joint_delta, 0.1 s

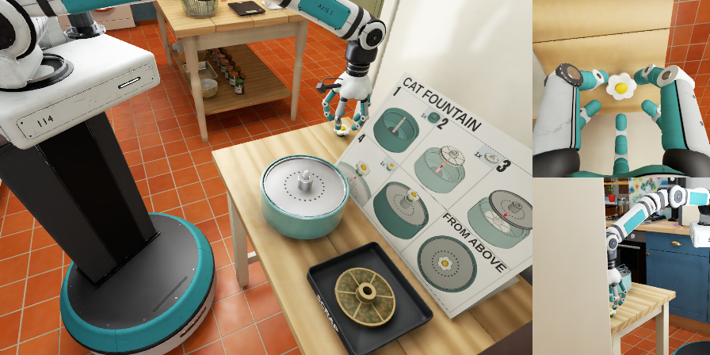R joints -51 73 43 0 64 -39, 519 570 58, 0 0 -100, 0 100 0, 64, tips 0 -40 146, 38 -12 147, 23 32 146, -23 32 146, -38 -12 146. Torso joints 725. Base. Camera 761 -185 573, -40 58 -71, 81 58 2

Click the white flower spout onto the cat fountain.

R500497506501495499501t500500500i500500500m501501500r500499500l501500500 B500500500
